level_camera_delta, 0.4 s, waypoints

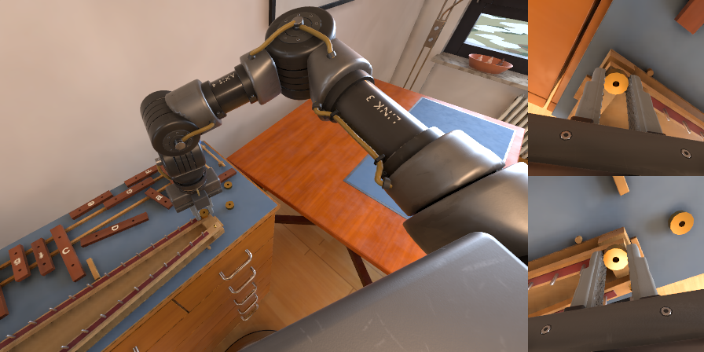R -157 513 317, 0 100 0, 84 0 54, 24. L -523 513 6, 0 100 0, 46 0 89, 23. Base. Camera 1521, 0 76 65, 100 0 0

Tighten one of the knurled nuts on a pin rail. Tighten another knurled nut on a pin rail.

R501500500500606501477 L500500500500607501477 B500500500
